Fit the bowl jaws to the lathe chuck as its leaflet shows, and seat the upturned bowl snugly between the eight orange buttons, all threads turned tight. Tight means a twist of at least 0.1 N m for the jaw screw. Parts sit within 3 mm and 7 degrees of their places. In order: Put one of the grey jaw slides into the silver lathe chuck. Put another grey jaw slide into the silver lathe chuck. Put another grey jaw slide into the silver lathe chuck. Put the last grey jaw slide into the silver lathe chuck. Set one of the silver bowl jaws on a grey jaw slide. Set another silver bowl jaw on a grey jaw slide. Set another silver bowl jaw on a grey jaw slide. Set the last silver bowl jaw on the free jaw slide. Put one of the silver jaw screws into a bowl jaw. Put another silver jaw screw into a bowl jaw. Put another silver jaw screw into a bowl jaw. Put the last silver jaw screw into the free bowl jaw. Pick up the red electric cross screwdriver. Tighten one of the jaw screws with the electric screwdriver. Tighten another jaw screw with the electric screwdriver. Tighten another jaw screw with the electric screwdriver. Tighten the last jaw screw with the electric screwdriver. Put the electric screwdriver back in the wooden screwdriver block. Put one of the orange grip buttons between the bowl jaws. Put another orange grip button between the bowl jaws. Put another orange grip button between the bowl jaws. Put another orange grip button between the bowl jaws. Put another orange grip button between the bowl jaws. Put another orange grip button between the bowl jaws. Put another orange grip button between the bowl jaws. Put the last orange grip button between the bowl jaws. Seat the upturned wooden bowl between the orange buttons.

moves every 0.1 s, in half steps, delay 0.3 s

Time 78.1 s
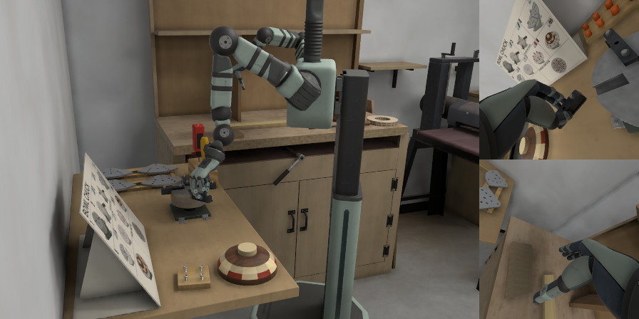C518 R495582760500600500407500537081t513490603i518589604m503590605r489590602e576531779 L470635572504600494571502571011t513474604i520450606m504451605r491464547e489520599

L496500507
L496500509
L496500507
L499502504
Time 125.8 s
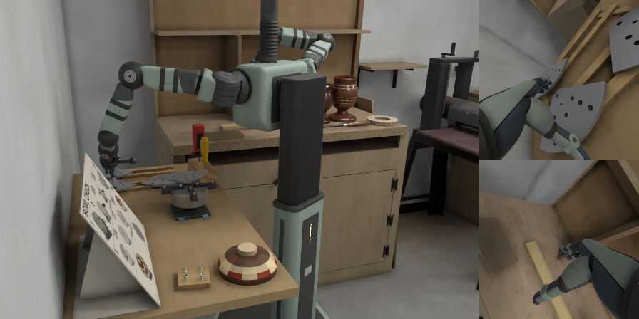C518 R516581776500600500438500578081t513490603i518589604m503590605r489590602e596531751 L381655647498600508531508405081t512531589i518390589m503390590r490389588e414549612

L502508498
hold
hold
Li500502502m500501502r500502502
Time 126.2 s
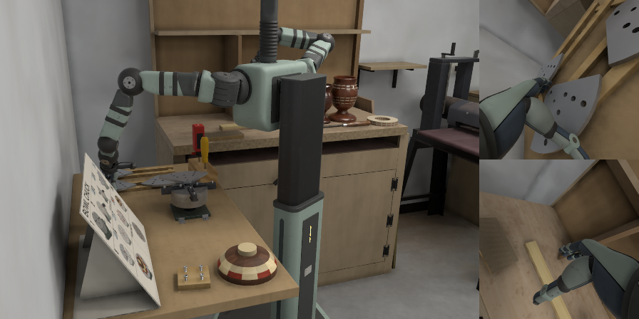C518 R516581776500600500438500578081t513490603i518589604m503590605r489590602e595531751 L381660647498600508531508405081t513531588i518390589m503390590r490389588e414554612

Li500505505m500505505r500506505
Li500508507m500508507r500509507
Li500510508m500511508r500511508
Li500509506m500511507r500511507
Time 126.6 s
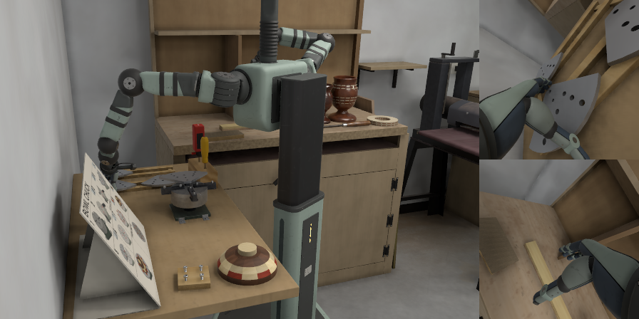C518 R516581776500600500438500578081t513490603i518589604m503590605r489590602e595531751 L381660647498600508531508405081t513531588i518391590m503390591r490390589e414554612

Lt500499501i500503502m500506504r500506503
Lt500494505i500505502m500500498r500501501
Lt500488508i500508503m500501498r500501501
Lt499485510i500512505m500503500r500502501
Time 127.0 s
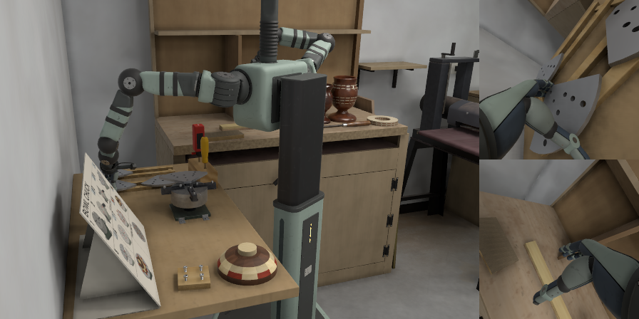C518 R516581776500600500438500578081t513490603i518589604m503590605r489590602e595531751 L381660647497600509530509405081t513531588i518397596m503399599r489402598e414554612

Lm500505501r501505502
Lt498488507i500512505m500506502
Lt498492505i500511505
Lt498497501i500508504m500504501
Lt499497501i499508504
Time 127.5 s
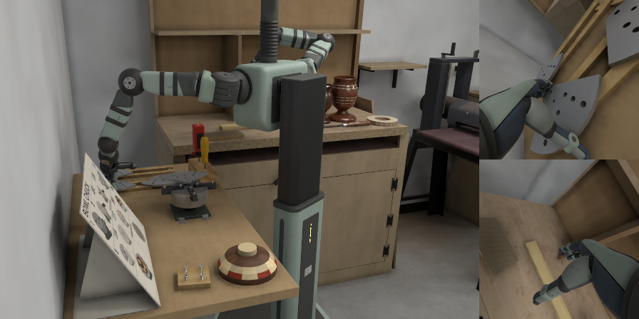C518 R516581776500600500438500578081t513490603i518589604m503590605r489590602e595531751 L381659647497600508531509405081t513526594i518398596m503399598r489402598e414554613

hold
Lt498495503i499515506m500509504r501504501
Lt498493503i500516506m500510504
hold
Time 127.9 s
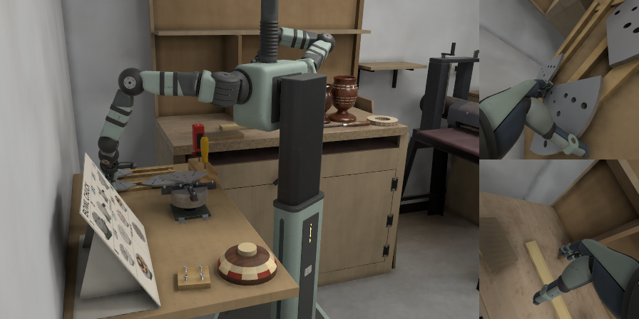C518 R516582776500600500438500578081t513490603i518589604m503590605r489590602e595531751 L381659647497600508531509405081t513522596i518399597m504400598r489404599e414554613

Lt498492503i500517506
hold
hold
Lt497495502i499517507m500510503r501504502
hold
hold
Lt498495502i499519506r501506502
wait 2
L503498495
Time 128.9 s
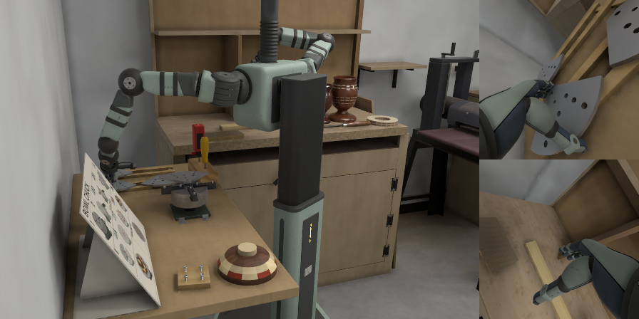C518 R516581776500600500438500578081t513490603i518589604m503590605r489590602e595531751 L381659647497600509530510405081t513519598i518400598m504401600r489405600e414554612

L503490495
L501472496m499511502r501506502
L500452498
L502440500
L504436501i499518506r502507502
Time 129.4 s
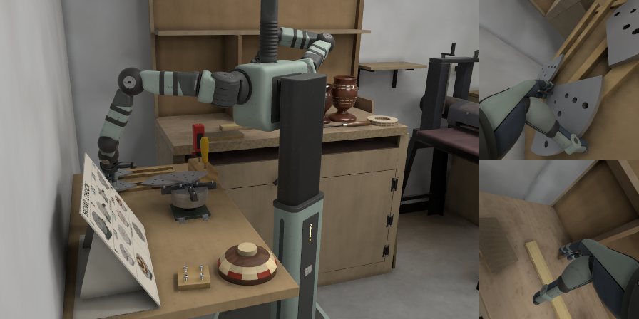C518 R516582776500600500438500578081t513490603i518589604m503590605r489590602e595531751 L381659647498600508531509405081t514519598i518401598m504402601r489406600e414553612

L502436500
L502436500
L500438500
L502442498
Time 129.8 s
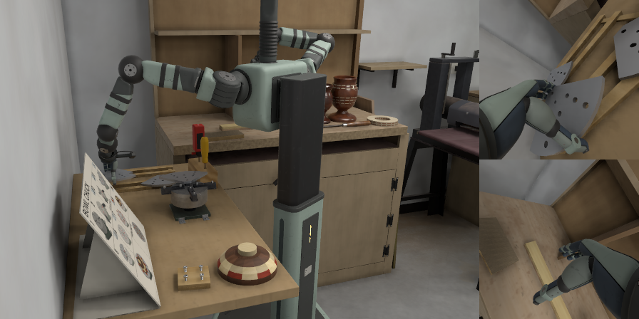C518 R516581776500600500438500578081t513490603i518589604m503590605r489590602e596531751 L381647647497600508531509405081t514519598i518401599m503402601r489406600e416542612

L502454498t496494502i500519506m500511503
L502468500
L502484498
hold
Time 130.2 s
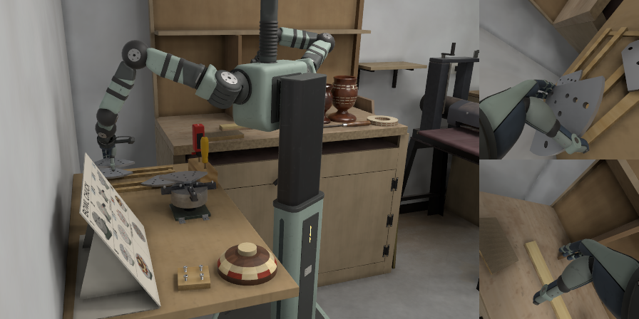C518 R516581776500600500438500578081t513490603i518589604m503590605r489590602e596531751 L381634647497600508530509405081t514519598i518401599m503402601r489407600e420530612

Lt496494502m500511502r502508502
hold
hold
B493499504
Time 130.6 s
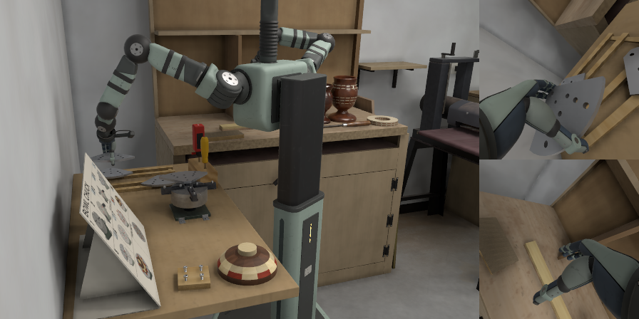C518 R516581776500600500438500578081t513490603i518589604m503590605r489590602e596531751 L381630647498600508530508405081t514519598i519402599m504402601r490407600e421527611

B482498511
B470496518
B459494524
Li498520506r502507502 B450493529
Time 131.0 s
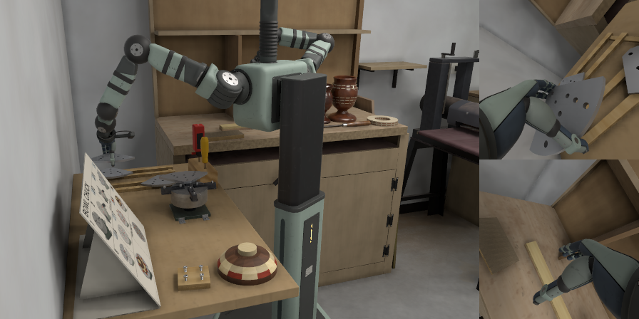C518 R515582775501600500437500578081t513490603i518589604m503590605r489590602e596531751 L382631645498600508531508405081t514519598i519402599m504402601r490407600e422527610

B443492532
B440491534
B438491536
B441491535
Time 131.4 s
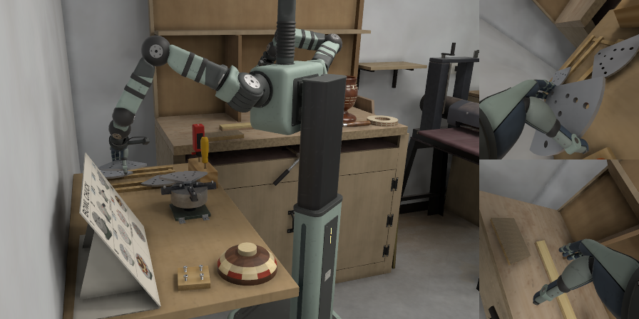C518 R523581761500600501431500573081t513490603i518589604m503590605r489590602e603532745 L400630621497600508539509408081t514519598i518402599m504402601r490407600e440527592

B445492532
B451493529
B461495523
B471496517
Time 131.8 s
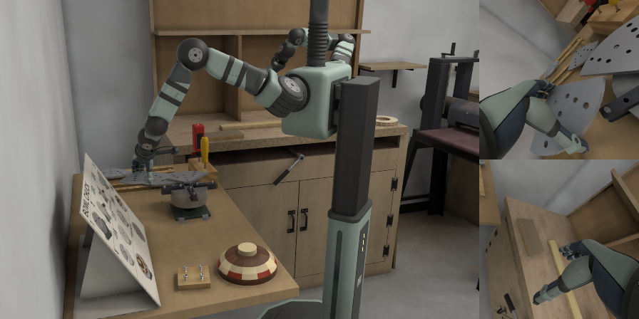C518 R533581745500600501424500565081t513490603i518589604m503590605r489590602e614531738 L426630592496600508548509413081t514519598i518402599m504402601r490407600e468527568

B483498510
L495500503
hold
hold
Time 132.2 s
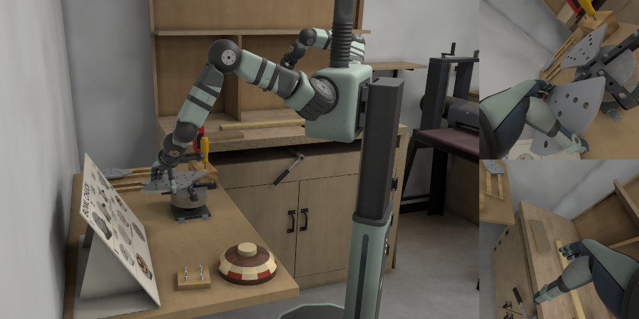C518 R540581735500600501420499560081t513490603i518589604m503590605r489590602e622531733 L443630576495600507554509416081t514519598i518402599m504402601r490407600e489528553

hold
hold
hold
hold
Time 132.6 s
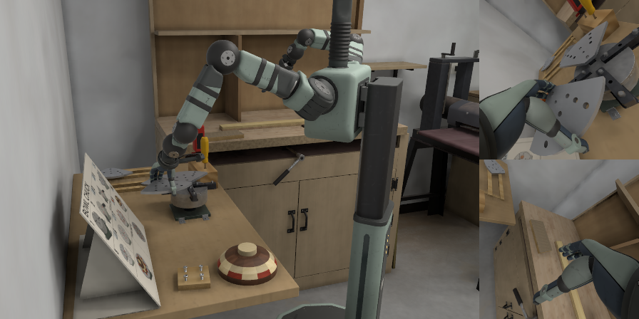C518 R538582736501600500420500560081t513490603i518589604m503590605r489590602e623531733 L442630576496600507554508416081t514519598i518402599m504402601r490407600e491528552

hold
hold
hold
L503496507500496500500
